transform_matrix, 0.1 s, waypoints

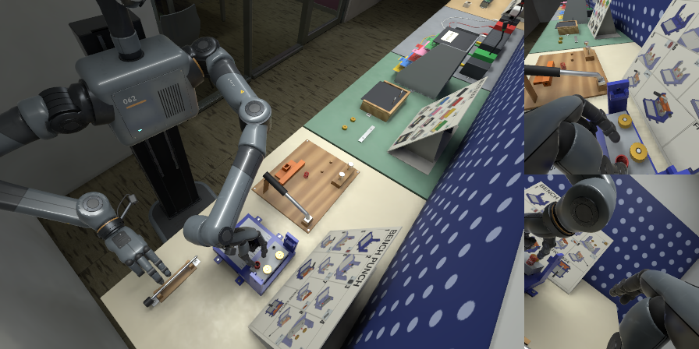R 480 -245 139, 49 8 -87, 86 13 50, 96, tips 17 -13 122, 29 106 123, 6 107 125, -13 40 67. L 624 -1 86, 55 -1 -84, 19 -97 14, 14, tips 17 -25 123, 25 -68 125, 6 -44 74, -13 -40 66. Base. Camera 822 -183 874, -44 40 -80, 64 77 4
right matrix: -0.148 0.859 0.489 0.480 0.989 0.126 0.077 -0.245 0.004 0.495 -0.869 0.139; gripper: 0.096; thumb: 0.017 -0.013 0.122; index: 0.029 0.106 0.123; middle: 0.006 0.107 0.125; ring: -0.013 0.040 0.067
left matrix: 0.817 0.187 0.545 0.624 0.231 -0.973 -0.011 -0.001 0.528 0.135 -0.838 0.086; gripper: 0.014; thumb: 0.017 -0.025 0.123; index: 0.025 -0.068 0.125; middle: 0.006 -0.044 0.074; ring: -0.013 -0.040 0.066
base: 0.000 0.000 0.000

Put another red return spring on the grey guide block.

right matrix: -0.139 0.861 0.490 0.479 0.990 0.116 0.077 -0.245 0.010 0.496 -0.868 0.139; index: 0.029 0.106 0.124
left matrix: 0.817 0.181 0.547 0.586 0.224 -0.974 -0.013 0.081 0.531 0.133 -0.837 0.110; thumb: 0.016 -0.026 0.123; index: 0.026 -0.067 0.125; middle: 0.006 -0.044 0.075
base: 0.000 0.000 -0.001
